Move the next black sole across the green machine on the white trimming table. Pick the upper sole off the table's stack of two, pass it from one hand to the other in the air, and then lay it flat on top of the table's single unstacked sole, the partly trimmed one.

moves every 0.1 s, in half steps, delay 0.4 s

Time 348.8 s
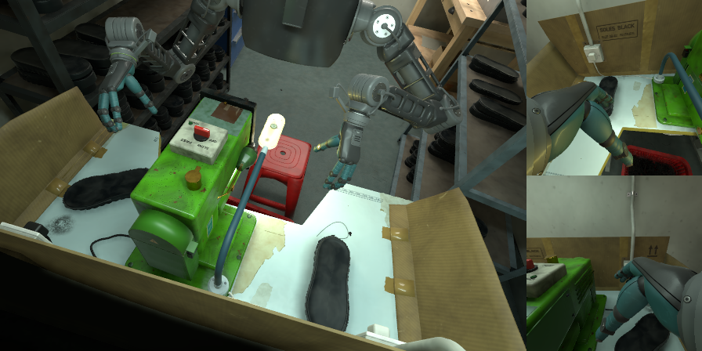C554 R439631384543577454453476415096t515488623i521606624m504606625r487607622e441663491 L561646368461592504483489598096t515512623i521394624m504394625r487393622e658632417

hold
Lt500501499i500498499
Lt500508497i500491496m500495498r500498499
Lt499515492i500485492m500486492r500491495
Lt501520487i500479486m500484489r500485490
Lt501517487i500482485m500485488r500483488
Lt499510490i500489489
Lt499506494m500492493r500492494
Lm500495496r500494495
Li500499499
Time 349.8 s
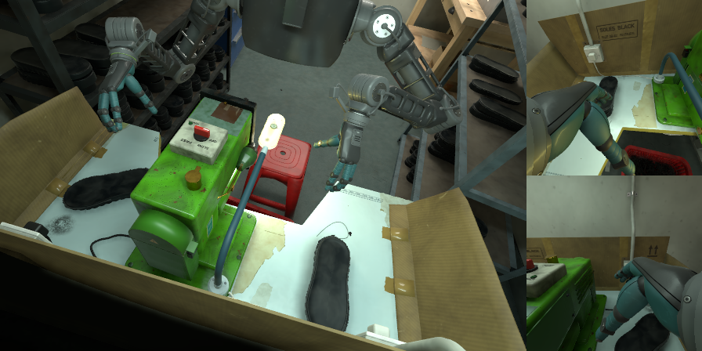C554 R439631384543577454453476415096t515488623i521606624m504606625r487607622e441663491 L561646368461592504483489598096t515528614i521378616m504380617r487382615e658632417

R500498500
R500494500
R500490500e500488500 L500502500e503490505
R500484500e503482503 Le504484509
R500480500e503476503 Le505480511
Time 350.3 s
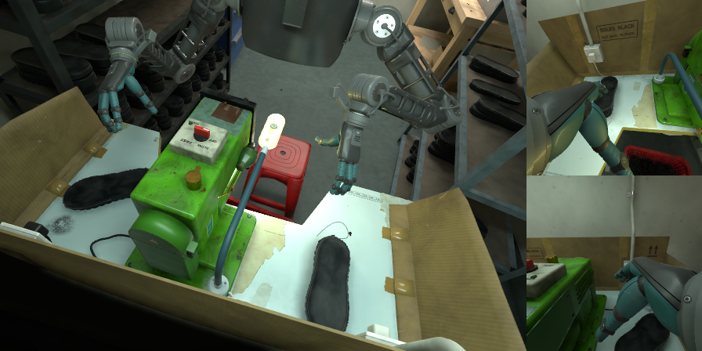C554 R439631384543577454453476415096t515488623i521606624m504606625r487607622e441663491 L561646368461592504483489598096t515536607i521370607m504370608r487369605e658632417

R500476500e500474502 Le505478511
R500472500e500470500 Le505474513
R500468500e500468500 L500502500e505472513
R500464500e500464500 Le506470515
R500460500e500460500 Le504468516
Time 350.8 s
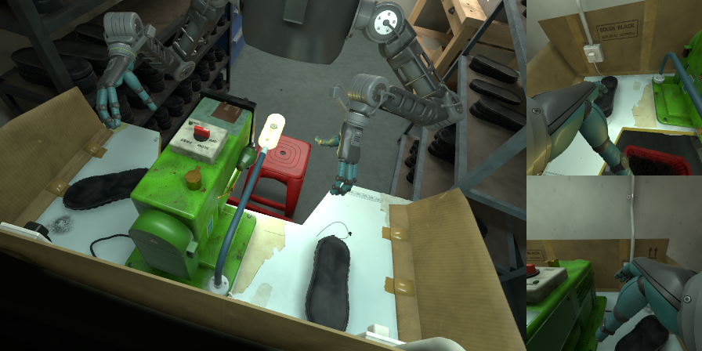C554 R439627384543577454453476415096t515488623i521606624m504606625r487607622e441658491 L561646368461592504483489598096t515536607i521370607m504370608r487369605e658628419

R500458500e500458500 Le504466516
R500458500e500458500 Le503466514
R500458500e500458498 Le503466514
R500456500e500458498 Le501466512
R500456500e500458498 Le501466512
